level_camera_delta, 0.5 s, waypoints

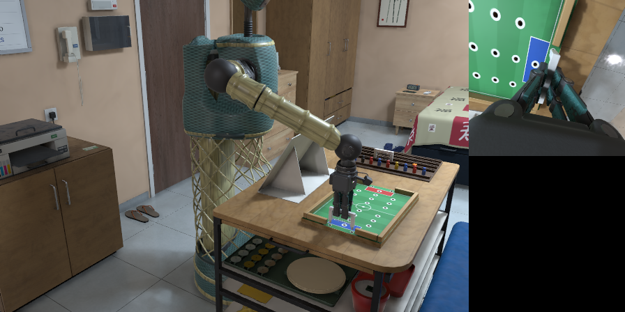R 361 665 1265, 0 100 0, -61 0 -79, 10. Base. Camera 749, 0 34 94, 100 1 0

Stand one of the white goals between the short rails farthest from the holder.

R501505500500500500490 B500500500
